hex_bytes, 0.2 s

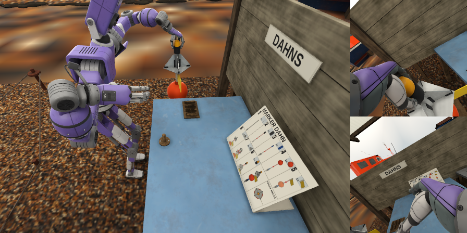R -164 368 520, 24 47 85, 96 0 -27, 96, tips 15 -12 123, 21 106 124, 4 106 125, -13 107 122. L 7 542 1286, -1 100 0, -98 -1 -22, 43, tips 15 -17 124, 24 -75 125, 6 -74 125, -10 -41 57. Base. Camera 1658, -1 71 71, 100 2 0

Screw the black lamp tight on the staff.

800800800800800800000800800800800800800800800800800800800800800800806803CCEB4C8008008008008008008008008008007F47F2800800800
